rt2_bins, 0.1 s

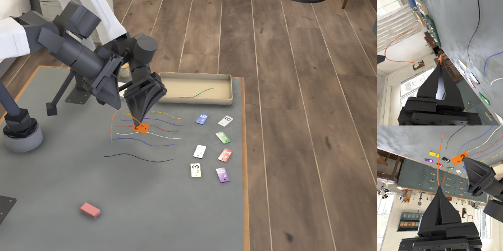R 317 -48 217, 65 28 -71, -62 74 -27, 0. L 331 40 101, 43 -85 -31, 38 48 -79, 2. Camera 639 -766 795, -16 75 -64, 98 21 1

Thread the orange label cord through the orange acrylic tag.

0 128 128 128 128 128 128 255 128 128 128 128 128 128 255
